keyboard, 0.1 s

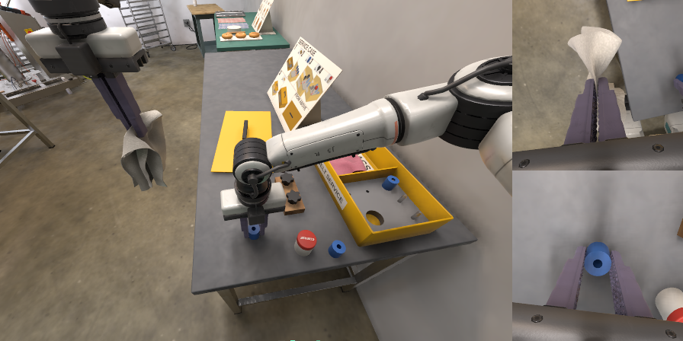R -6 478 217, 0 100 -1, 98 0 18, 31. L -243 230 320, 0 100 0, 100 0 5, 4. Base. Head 0 48. Camera 503, 0 74 67, 100 0 0

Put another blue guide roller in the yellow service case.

R> r15 x30 L> x4
